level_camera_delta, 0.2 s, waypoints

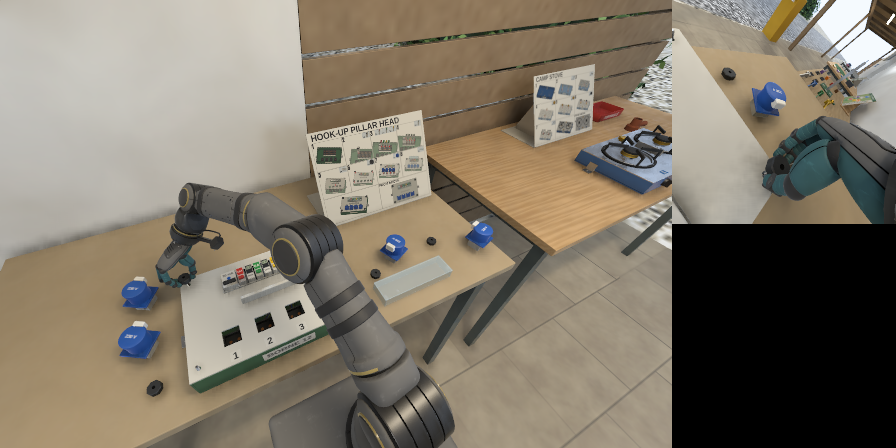R -365 571 391, 0 100 1, -80 1 -60, 20, tips 13 22 104, 18 54 105, 4 54 106. Base. Camera 663, 0 70 71, 100 0 0

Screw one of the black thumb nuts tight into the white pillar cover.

R500507500500500501485t500512497i499494498m500493498 B500501500
